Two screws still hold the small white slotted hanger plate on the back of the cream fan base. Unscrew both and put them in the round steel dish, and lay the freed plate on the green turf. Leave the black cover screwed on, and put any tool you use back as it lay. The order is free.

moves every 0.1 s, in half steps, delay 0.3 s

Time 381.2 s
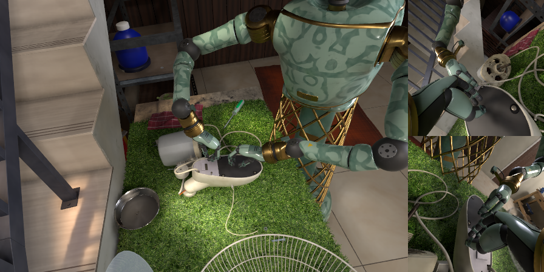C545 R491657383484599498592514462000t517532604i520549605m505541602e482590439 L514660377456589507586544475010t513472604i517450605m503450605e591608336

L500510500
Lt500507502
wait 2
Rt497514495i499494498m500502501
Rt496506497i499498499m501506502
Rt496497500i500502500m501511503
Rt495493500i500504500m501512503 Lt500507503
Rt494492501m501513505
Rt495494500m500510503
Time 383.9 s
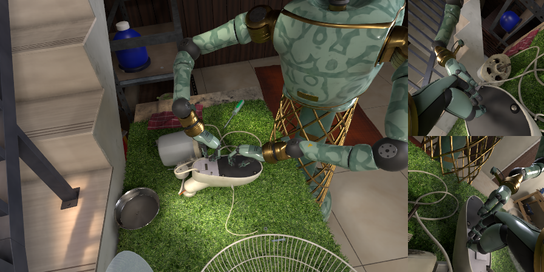C545 R492656383484599498592515463002t513532605i520547606m506547606e482590439 L514660377456589507586545475009t513471604i517450605m503450605e591608336

Rt501508496i499499498m499494497
Lt499508502
Rt500508497i500499499m500494498
Rt500508498i500498500
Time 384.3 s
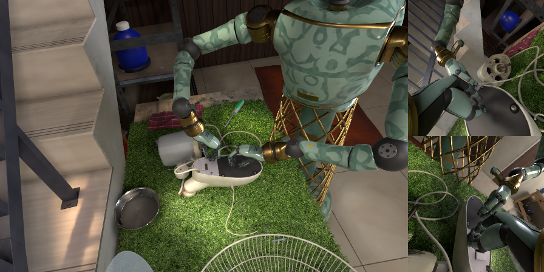C545 R492656383483599498592515463000t513534604i519543605m505545605e482590439 L514660377456589507586545475009t513471604i517450605m503450605e591608336

Rt500508497i499497499
Rt500509497i499496499m500499500
R503502501t500510496
Rt500508497i499498499
R500500500t500503499i500501500m500501501 Lt500507502
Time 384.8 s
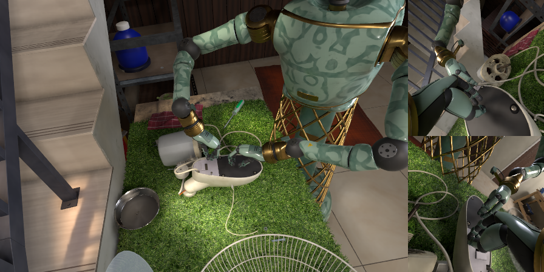C545 R491656383483599498592515463000t514537603i519542604m505540603e482589439 L514660377456589507586544474009t513471604i517450605m503450605e591608336

hold
R502502499
hold
R500500500m500501500 Lt500508502
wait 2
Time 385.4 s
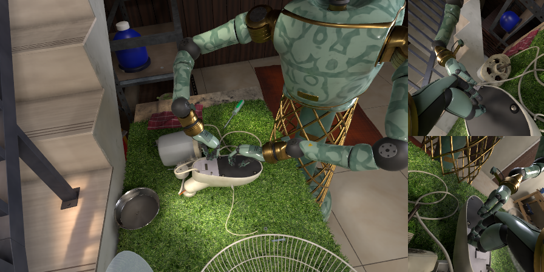C545 R491656383483599498592515463000t514538603i519543604m505541604e482589439 L514660377456589507586544474009t513471604i517450605m503450605e591608336

Rt499502499 L498512501
Rt499501499i501501500
Rt498497500i501504501m500503501
Rt498491501i501508502m500508502 L498510501
Rt498488501i501510501m500510501 Lt500509502
Ri501507501m501510501
Rm501507501
R501502502i500501500m500502500 L498510501
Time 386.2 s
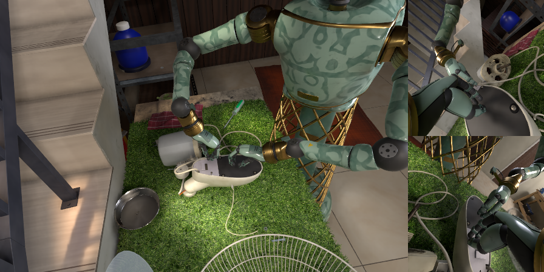C545 R491656383484599498592514463004t512531603i520549605m505546605e482589439 L514660377456589508586544475008t513471604i517450605m503450605e591608336

R503504501t501500500
R504504500i499499500m500499500
Rt501501501 Lt500509502
hold
